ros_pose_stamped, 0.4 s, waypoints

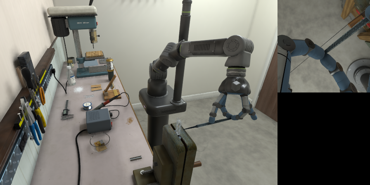R 14 700 238, 20 40 -90, 9 -92 -39, 0, tips 0 -10 131, 84 0 147, -1 5 131, -108 0 135. Camera 458 1108 628, -23 -85 -48, -96 27 -1
pose: {position: {x: 0.0140, y: 0.6995, z: 0.2384}, orientation: {x: -0.973, y: -0.025, z: -0.106, w: 0.202}}
gripper: {position: 0.0000}
thumb: {thumb_x: 0.0000, thumb_y: -0.0099, thumb_z: 0.1314}
index: {index_x: 0.0837, index_y: -0.0001, index_z: 0.1467}
middle: {middle_x: -0.0007, middle_y: 0.0048, middle_z: 0.1312}
ring: {ring_x: -0.1083, ring_y: 0.0001, ring_z: 0.1347}

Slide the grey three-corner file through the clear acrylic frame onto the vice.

pose: {position: {x: 0.0727, y: 0.7015, z: 0.2316}, orientation: {x: -0.971, y: -0.049, z: -0.123, w: 0.198}}
thumb: {thumb_x: 0.0000, thumb_y: -0.0089, thumb_z: 0.1306}
middle: {middle_x: 0.0004, middle_y: 0.0012, middle_z: 0.1288}
ring: {ring_x: -0.1082, ring_y: 0.0001, ring_z: 0.1348}
